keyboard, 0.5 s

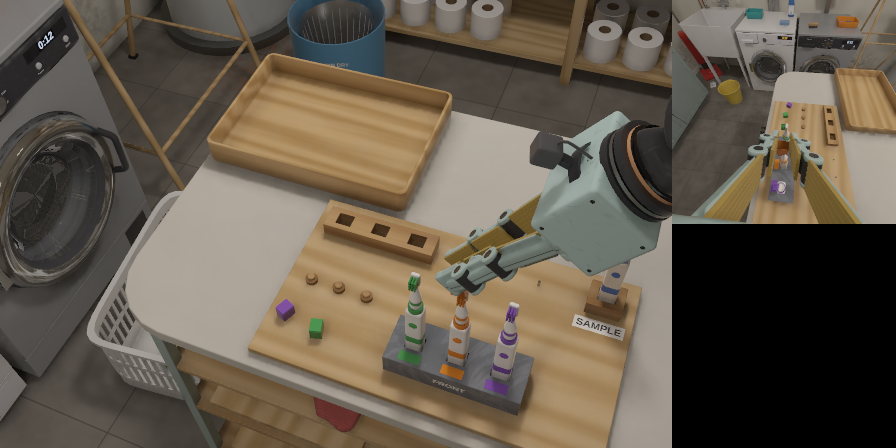R 90 704 492, -58 80 18, 40 8 91, 21. Camera 1839, -6 78 62, 100 8 0

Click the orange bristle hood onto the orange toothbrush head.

> d4 f4 s5 i2 e1 j2 x10
